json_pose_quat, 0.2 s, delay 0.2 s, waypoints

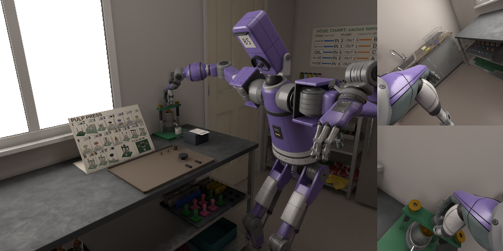R 249 -785 228, 0 0 -100, 27 -96 0, 24, tips 14 28 124, 24 68 125, 6 67 125, -10 40 60. L 329 453 321, 0 0 -100, -100 -9 0, 96, tips 15 12 123, 21 -106 124, 4 -106 125, -13 -107 122. Base. Camera 980 881 611, -45 -85 -29, -88 47 -3
{"right": {"position": [0.249, -0.785, 0.228], "rotation": [0.002, -0.991, -0.137, 0.001], "gripper": 0.024, "thumb": [0.014, 0.028, 0.124], "index": [0.024, 0.068, 0.125], "middle": [0.006, 0.067, 0.125], "ring": [-0.010, 0.040, 0.060]}, "left": {"position": [0.329, 0.453, 0.321], "rotation": [0.000, 0.737, -0.676, 0.000], "gripper": 0.096, "thumb": [0.015, 0.012, 0.123], "index": [0.021, -0.106, 0.124], "middle": [0.004, -0.106, 0.125], "ring": [-0.013, -0.107, 0.122]}, "base": [0.000, 0.000, 0.000]}

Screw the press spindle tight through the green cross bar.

{"right": {"position": [0.249, -0.786, 0.229], "rotation": [0.002, -0.996, 0.090, 0.001], "gripper": 0.010, "thumb": [0.016, 0.046, 0.119], "index": [0.022, 0.059, 0.123], "middle": [0.006, 0.059, 0.122], "ring": [-0.010, 0.040, 0.058]}, "left": {"position": [0.329, 0.452, 0.321]}, "base": [0.000, 0.000, -0.001]}
